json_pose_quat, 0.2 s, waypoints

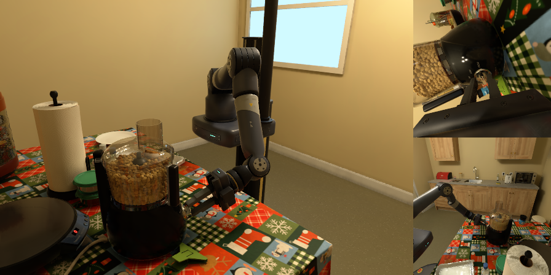R 524 432 80, 93 -15 -33, -32 6 -94, 24. Camera 914 995 535, -58 -74 -34, -79 61 0
{"arm": {"position": [0.524, 0.432, 0.080], "rotation": [0.378, -0.525, 0.623, -0.440], "gripper": 0.024}}

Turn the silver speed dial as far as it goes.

{"arm": {"position": [0.520, 0.432, 0.081], "rotation": [0.379, -0.523, 0.624, -0.439]}}
